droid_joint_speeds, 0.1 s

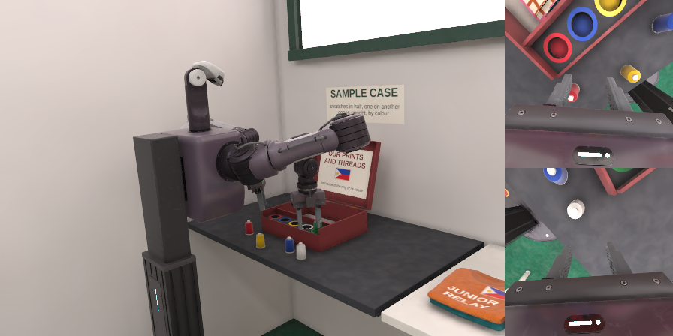R joints 120 56 -119 138 -76 8 110, 331 -201 140, 0 0 -100, 86 -52 0, 52. L joints 110 42 -109 129 -71 3 130, 382 111 138, 10 -10 -99, -72 -70 0, 52. Torso joints 707. Base. Camera -653 -1185 653, 60 78 -21, 78 -62 -8

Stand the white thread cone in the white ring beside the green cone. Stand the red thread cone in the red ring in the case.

[-0.21, -0.40, 0.07, -0.13, 0.14, -0.09, 0.77, 0.53, 0.29, 0.20, -0.46, 0.08, 0.01, 0.15, -0.23, 0.53, -0.008, 0.000, 0.000, 0.00]
